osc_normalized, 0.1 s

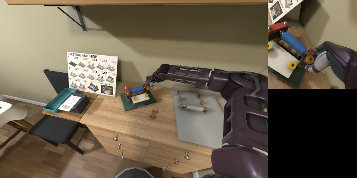R 577 -193 111, 0 1 -100, 98 20 0, 23, tips 13 14 104, 12 64 106, 5 36 62, -8 34 55, -18 33 50. Base. Camera 133 -16 525, 72 -12 -68, -16 -99 0

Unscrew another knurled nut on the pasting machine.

[0.000, 0.000, 0.000, 0.000, 0.000, 0.000, 0.51, 0.001, 0.023, 0.000, 0.000, -0.025, 0.000, 0.000, 0.000, 0.000, 0.000, 0.000, 0.000, 0.000, 0.000, 0.000, 0.000, 0.000, 0.000]
